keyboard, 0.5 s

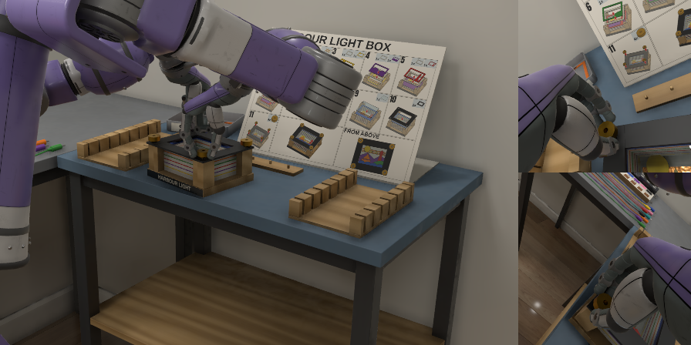R -95 412 1271, 0 100 0, -91 1 41, 19, tips 16 30 125, 24 64 126, 6 66 126, -10 40 66. L -121 410 1459, 1 100 1, -35 1 -94, 19, tips 15 -29 125, 24 -63 125, 6 -65 126, -10 -40 66. Base. Camera 503, 1 34 94, 100 -2 0

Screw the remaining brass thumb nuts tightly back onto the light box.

R> a1 f1 e42 x17 thumb 0 4 -1 index 0 -2 -1 middle 0 -1 -1 ring 0 0 -4 L> d1 s1 e42 j1 x18 thumb 1 -10 -3 index -1 4 -1 middle 0 3 -1 ring 0 0 -6
